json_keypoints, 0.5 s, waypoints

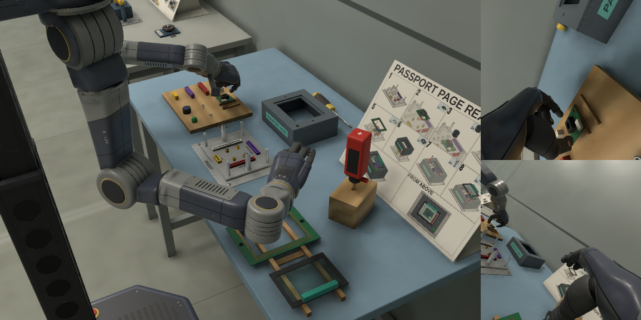R 422 -310 149, 48 47 -74, 53 52 67, 96, tips 15 -12 123, 21 106 124, 4 106 125, -13 107 122, -28 104 102. L 526 291 46, 2 52 -85, -100 2 -1, 21, tips 15 -22 124, 15 -72 125, 6 -43 74, -10 -40 66, -22 -39 59. Base. Camera -20 -1079 845, 32 74 -59, 90 -43 -6
{"right": {"points": [365.1, -367.2, 237.3, 391.8, -340.4, 109.5, 452.8, -280.1, 187.6], "thumb": [15.0, -12.1, 123.1], "index": [21.1, 105.7, 124.2], "middle": [4.0, 106.3, 125.3], "ring": [-12.5, 106.7, 121.6], "little": [-28.1, 104.4, 102.2]}, "left": {"points": [524.2, 228.9, 149.0, 505.7, 291.5, 46.3, 547.0, 290.6, 46.6], "thumb": [14.6, -21.5, 124.2], "index": [14.8, -72.4, 125.1], "middle": [6.2, -43.4, 74.5], "ring": [-9.7, -40.1, 65.8], "little": [-21.7, -39.0, 59.4]}, "base": [0.0, 0.0, 0.000]}

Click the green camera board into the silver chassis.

{"right": {"points": [365.0, -367.3, 237.3, 391.8, -340.6, 109.5, 452.8, -280.2, 187.6], "thumb": [14.9, -12.0, 123.1]}, "left": {"points": [524.1, 228.5, 137.4, 508.2, 291.2, 34.7, 544.8, 290.4, 35.0], "thumb": [14.6, -26.5, 124.2], "index": [14.8, -68.4, 125.1], "middle": [6.1, -43.5, 74.8], "ring": [-9.7, -40.1, 65.7], "little": [-21.5, -39.0, 59.5]}, "base": [0.1, 0.0, 0.000]}
